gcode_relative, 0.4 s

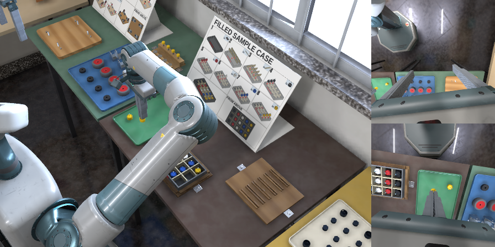R 523 36 68, 1 0 -100, 14 99 0, 2. L 352 505 275, 0 0 -100, 0 100 0, 128. Base. Camera -54 -776 1093, 47 49 -74, 71 -70 -1

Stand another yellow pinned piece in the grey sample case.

T1 G91 G1 X-13.4 Y-87.9 Z8.0 A0.0 B0.0 C0.0 S0.0
T2 G91 G1 X-0.1 Y-0.4 Z0.2
